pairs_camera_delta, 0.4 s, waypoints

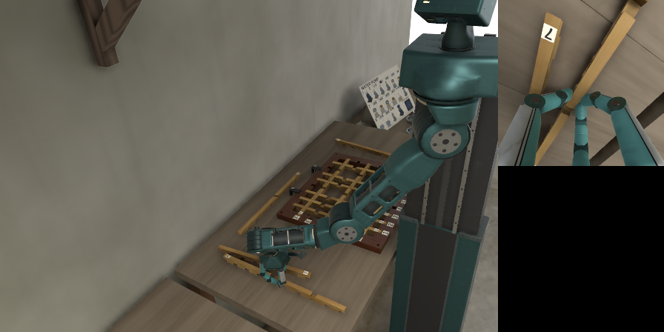R 95 384 1368, 12 84 52, -58 49 -65, 8, tips 0 -23 153, 6 3 148, -6 4 147. Base. Camera 1072, -12 -84 -52

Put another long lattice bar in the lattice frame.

position x=-7 y=-35 z=-19 rotation rx=-0.2 ry=-1.7 rz=-1.0 grip=+14 thumb thumb_x=+0 thumb_y=+39 thumb_z=-25 index index_x=-23 index_y=-19 index_z=-22 middle middle_x=+20 middle_y=-17 middle_z=-18 | base forward=+0 left=+0 turn_left=+0.0
